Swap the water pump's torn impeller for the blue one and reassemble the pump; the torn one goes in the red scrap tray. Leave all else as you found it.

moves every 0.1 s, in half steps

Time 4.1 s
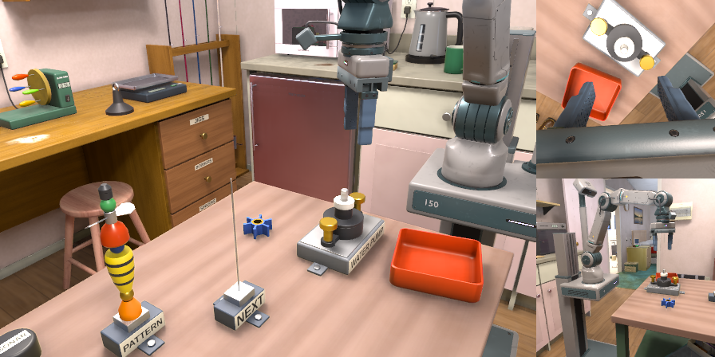C525 R534561416500600500490500599070e601492472

R484540497499506502500
R482560496500518500500
R487568495498530499500
R494564498498538499500
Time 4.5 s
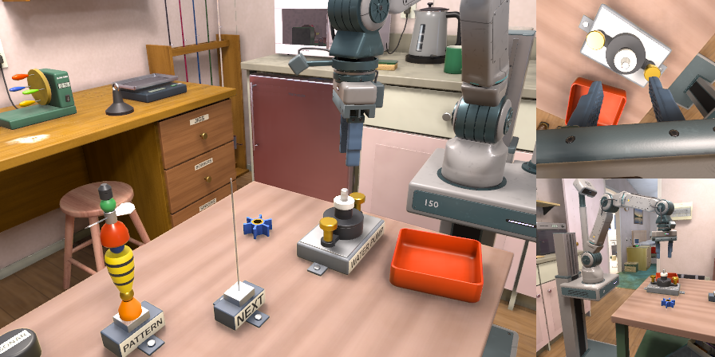C525 R531570415500600500499500600051e599494469

R498552499500538500500
R500538500500528500500
R500528500500516500500
R497516501500508500500
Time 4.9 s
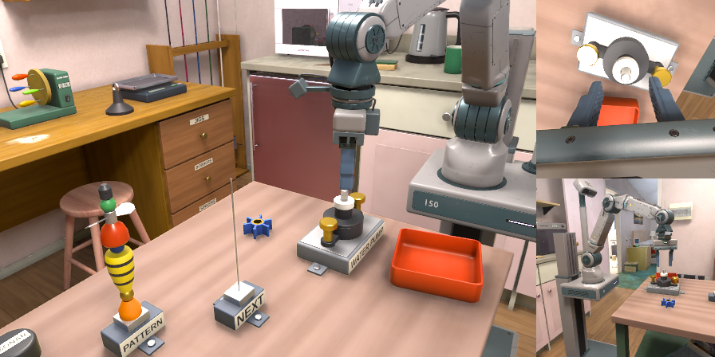C525 R531581415500600500523500597051e598496467

R500510500
R500506500
hold
hold
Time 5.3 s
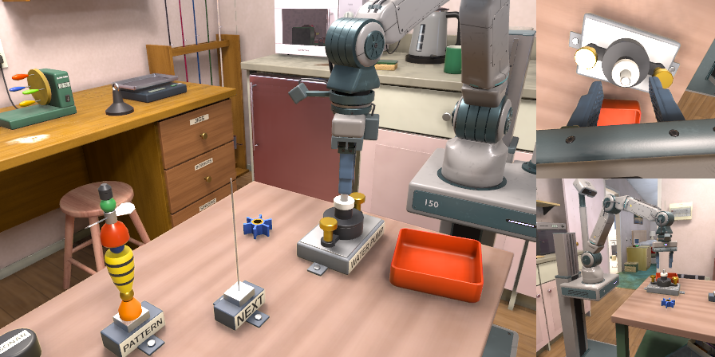C525 R531583415500600500525500597051e598496466

hold
R498516499
R496530501500504500500
R496532501500518500500
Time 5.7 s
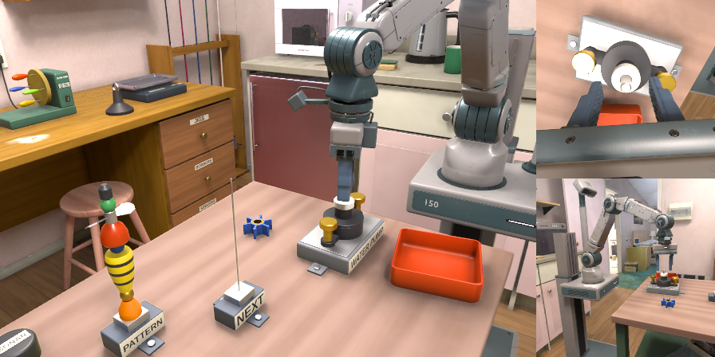C525 R530586415500600500526500597051e597497465

R497524501498530499500
R502518501498528499500
R502518501500518500500
R501514498500510500500
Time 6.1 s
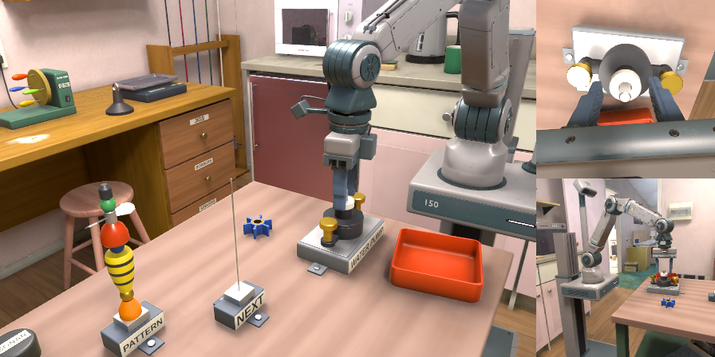C525 R530591415500600500543500590051e597497464

R500510500
R500506500500500500500
hold
hold
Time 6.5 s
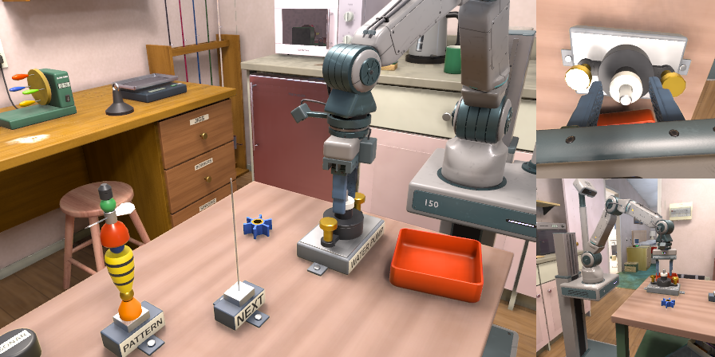C525 R530592415500600500544500590051e596498463

R500500500500500500460
R499500502500500500460
R499500502500500500460
R500500500500500500490
R500500500500500500490
R500500500500500500490
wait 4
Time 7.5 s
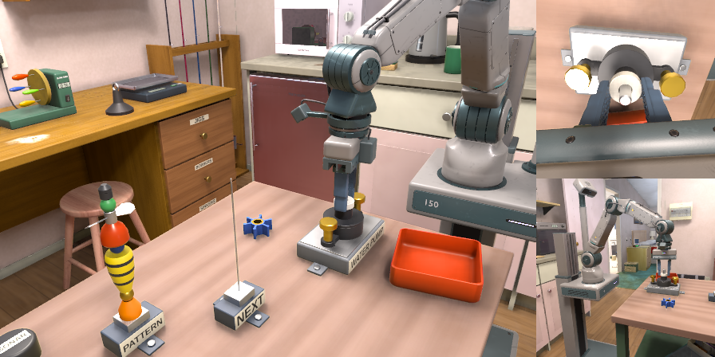C525 R530592415500600500544500590034e596498463

R500474500500504500500
R499446502500508500500
R497424503499516502500
R490420509500524500500
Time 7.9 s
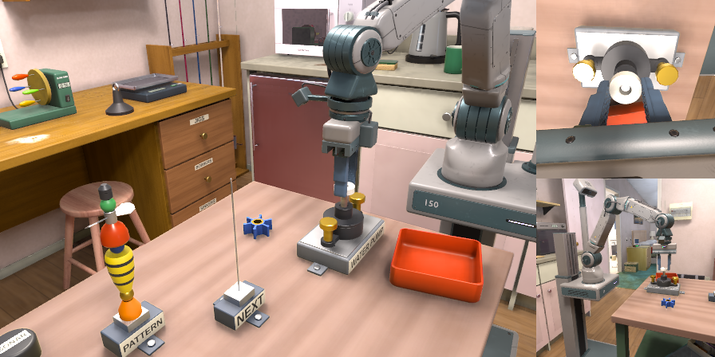C525 R530583415500600500550500587034e598496465

R471446524500526500500
R449486538500526500500
R430522550500528500500
R421540560500528500500
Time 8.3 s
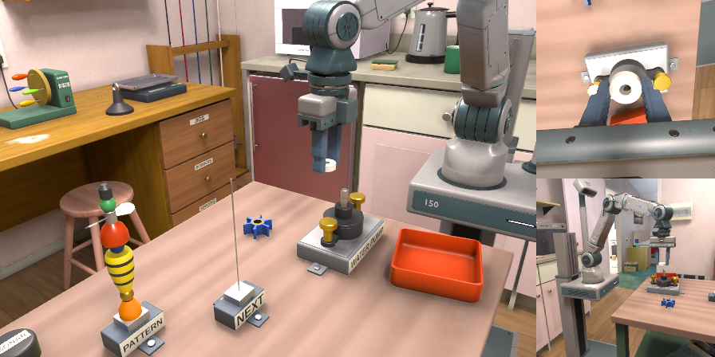C525 R520578423500600500566500575034e595497466

R417550563500528500500
R417552563500528500500
R418554561500528500490
R419554559500526500490
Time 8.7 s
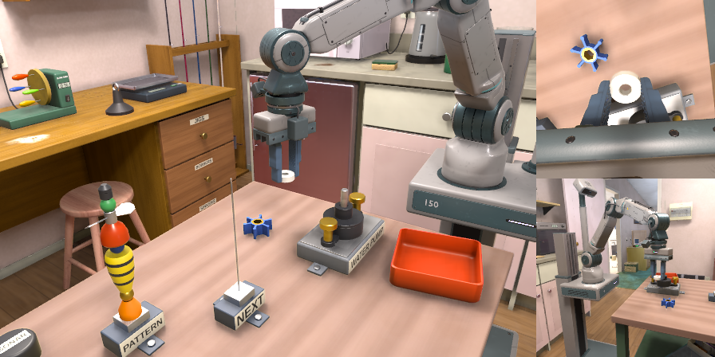C525 R503589436500600500580500560032e583504464

R421560558500526500490
R429566554499528502500
R446572541499528502500
R463570528499526502500
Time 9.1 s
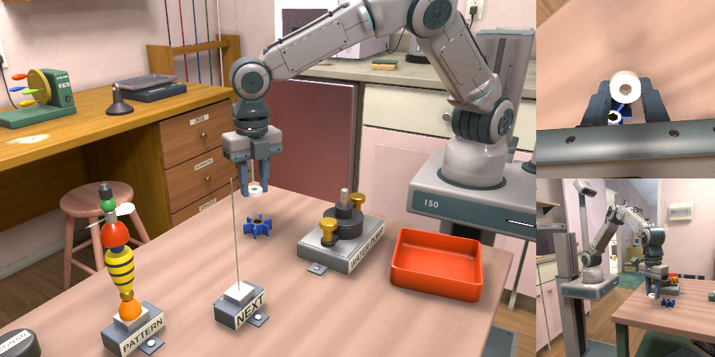C525 R488603448500600500591500542032e570513464

R481558513500520500500
R494540504500512500500
R500524500500506500500
R503514499
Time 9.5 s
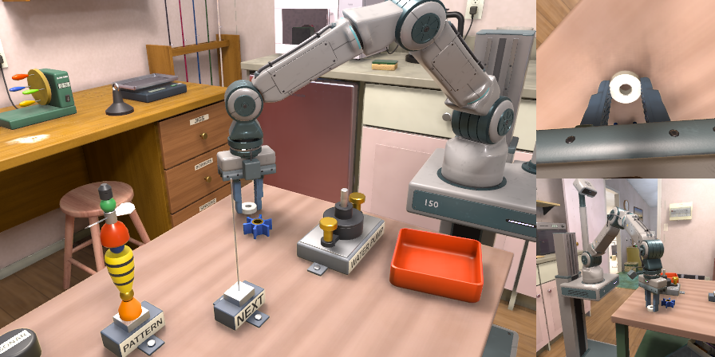C525 R486612449500600500594500533032e566518462

hold
hold
R500500500
hold
hold
R500502500
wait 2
R500504500500500500514
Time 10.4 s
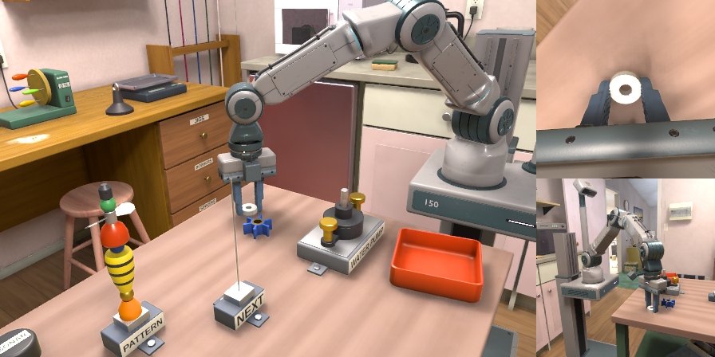C525 R486613449500600500595500532032e566518462

hold
hold
hold
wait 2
R503480499500504500500
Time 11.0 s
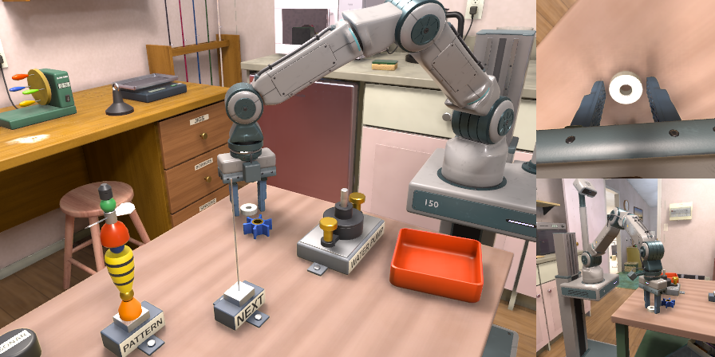C525 R486613449500600500595500532046e566518462

R510456497500510500500
R529436489499514502500
R553434480500516500492
R571438471500516500500
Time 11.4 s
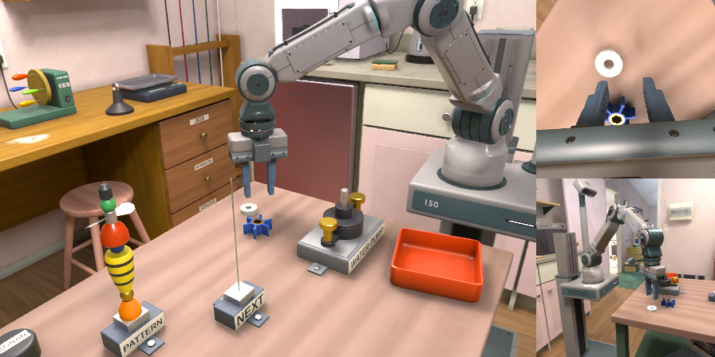C525 R492602447500600500597500524038e574511462

R582446465500518500500
R586452464500518500500
R589456463500518500500
R591460463501518498500
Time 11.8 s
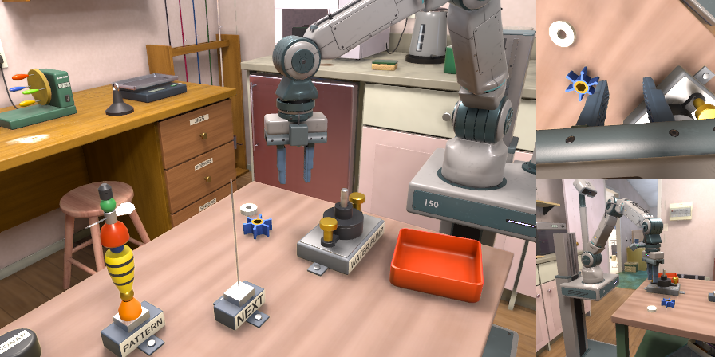C525 R510591439499600500599501511038e590501463

R591462461501516498500
R591468463501516498500
R589476463498518499500
R579496468498518499500
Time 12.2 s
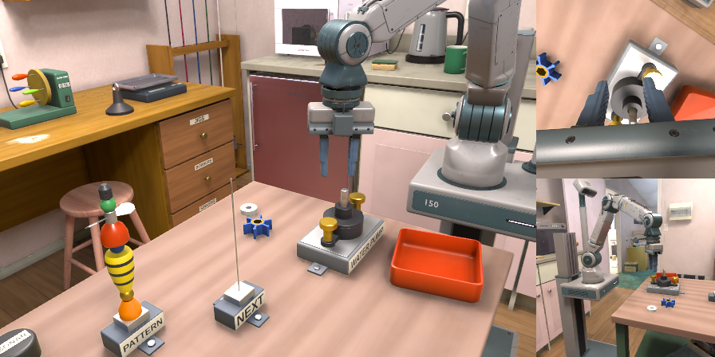C525 R531584430499600499600501496038e604494467

R562516474501518498500
R535538484501518498500
R516550491500516500500
R505546498500512500500
